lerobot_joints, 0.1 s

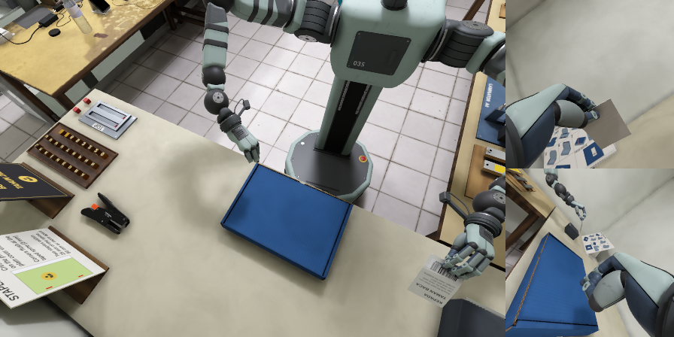R joints 142 59 11 104 -12 -28 -86, 515 -247 957, 22 35 -91, 50 76 41, 0, tips 18 37 68, 15 39 104, 5 36 62, -8 34 56. L joints 102 55 37 91 -48 14 -74, 653 255 987, 75 -43 -50, -54 5 -84, 0, tips 13 -39 103, 18 -46 105, 4 -48 105, -11 -50 101. Torso joints 688. Base. Camera 866 -82 1606, -43 -22 -87, -35 94 -6
{"right_j1.pos": 141.6, "right_j2.pos": 58.6, "right_j3.pos": 10.7, "right_j4.pos": 104.3, "right_j5.pos": -12.4, "right_j6.pos": -28.0, "right_j7.pos": -86.4, "right_grip.pos": 0, "right_thumb_x.pos": 17.9, "right_thumb_y.pos": 36.7, "right_thumb_z.pos": 67.6, "right_index_x.pos": 14.6, "right_index_y.pos": 39.1, "right_index_z.pos": 104.2, "right_middle_x.pos": 5.4, "right_middle_y.pos": 36.4, "right_middle_z.pos": 62.2, "right_ring_x.pos": -8.3, "right_ring_y.pos": 33.9, "right_ring_z.pos": 55.6, "left_j1.pos": 101.7, "left_j2.pos": 54.9, "left_j3.pos": 37.2, "left_j4.pos": 90.9, "left_j5.pos": -48.3, "left_j6.pos": 13.8, "left_j7.pos": -73.9, "left_grip.pos": 0, "left_thumb_x.pos": 12.7, "left_thumb_y.pos": -38.6, "left_thumb_z.pos": 103.4, "left_index_x.pos": 17.9, "left_index_y.pos": -46.1, "left_index_z.pos": 105.2, "left_middle_x.pos": 3.7, "left_middle_y.pos": -48.1, "left_middle_z.pos": 104.8, "left_ring_x.pos": -10.5, "left_ring_y.pos": -50.1, "left_ring_z.pos": 101.4, "t1.pos": 688.1, "forward.pos": 0.0, "left.pos": 0.0, "turn_left.pos": 0.0}

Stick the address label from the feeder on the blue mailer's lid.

{"right_j1.pos": 141.6, "right_j2.pos": 58.6, "right_j3.pos": 10.6, "right_j4.pos": 104.3, "right_j5.pos": -12.4, "right_j6.pos": -28.0, "right_j7.pos": -86.4, "right_grip.pos": 0, "right_thumb_x.pos": 18.2, "right_thumb_y.pos": 36.8, "right_thumb_z.pos": 67.7, "right_index_x.pos": 13.9, "right_index_y.pos": 40.6, "right_index_z.pos": 104.6, "right_middle_x.pos": 5.4, "right_middle_y.pos": 36.3, "right_middle_z.pos": 62.1, "right_ring_x.pos": -8.7, "right_ring_y.pos": 33.8, "right_ring_z.pos": 55.3, "left_j1.pos": 102.3, "left_j2.pos": 50.5, "left_j3.pos": 38.2, "left_j4.pos": 98.1, "left_j5.pos": -47.4, "left_j6.pos": 23.5, "left_j7.pos": -78.0, "left_grip.pos": 0, "left_thumb_x.pos": 13.7, "left_thumb_y.pos": -47.6, "left_thumb_z.pos": 99.4, "left_index_x.pos": 17.0, "left_index_y.pos": -38.1, "left_index_z.pos": 101.2, "left_middle_x.pos": 3.8, "left_middle_y.pos": -44.2, "left_middle_z.pos": 103.0, "left_ring_x.pos": -10.6, "left_ring_y.pos": -50.7, "left_ring_z.pos": 101.4, "t1.pos": 688.1, "forward.pos": 0.0, "left.pos": 0.0, "turn_left.pos": 0.0}
